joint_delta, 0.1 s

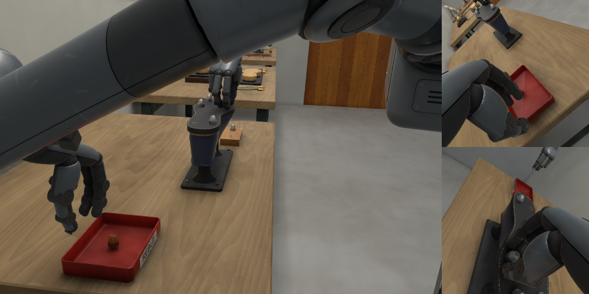R joints 97 77 -99 117 129 -42 -46, 502 -119 178, 0 1 -100, 8 100 1, 25, tips 17 26 123, 25 68 125, 6 68 124, -13 40 66. L joints 74 89 -107 66 -24 75 64, 511 450 136, 0 0 -100, -9 100 0, 30, tips 17 -24 123, 26 -70 125, 6 -70 125, -13 -40 67. Torso joints 649. Base. Camera 164 837 416, 33 -88 -34, -93 -36 2

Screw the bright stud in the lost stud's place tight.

R443426583380588315243501t500501500i500500500m500500500r500500500 L499499500498501500499501t500500500i500500500m500500500r500500500 B500500500
